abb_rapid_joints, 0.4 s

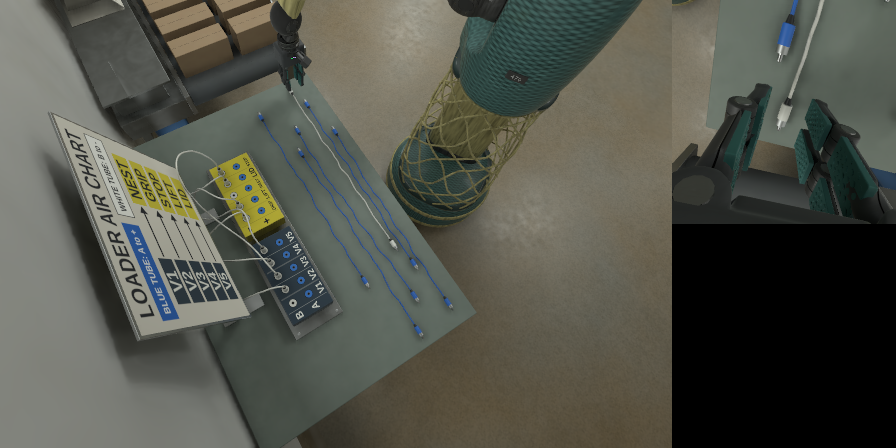R joints 161 31 -44 123 -20 -22 89, 408 -645 892, 0 -1 -100, 84 -54 0, 34. Torso joints 609. Base. Camera 1116 -165 1809, -32 -12 -94, -45 89 4
MoveAbsJ [160.5,31.2,-43.9,123.1,-19.6,-22.1,89.2], vmax, fine, tool0;
g_MoveTo 34.2;
Set_torso [609.4];
Set_base [0.0,0.0,0.0];

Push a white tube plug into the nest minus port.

MoveAbsJ [157.9,32.6,-43.1,122.5,-19.2,-20.2,89.3], vmax, fine, tool0;
g_MoveTo 24.2;
Set_base [-0.1,0.0,0.0];
